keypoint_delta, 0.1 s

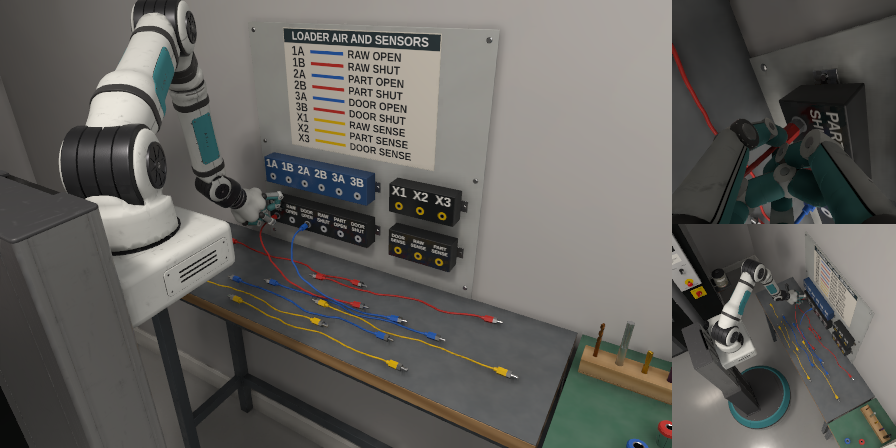R -218 645 1296, 41 68 61, 91 -23 -35, 16, tips 0 -9 143, -13 4 120, 15 22 108, -9 8 149, 20 7 92. Base. Camera 1646, -2 46 89, 100 4 0

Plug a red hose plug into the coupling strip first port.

R502500504515495497487502507t500514491i499500498m500500500r509490493l500500501 B500500500
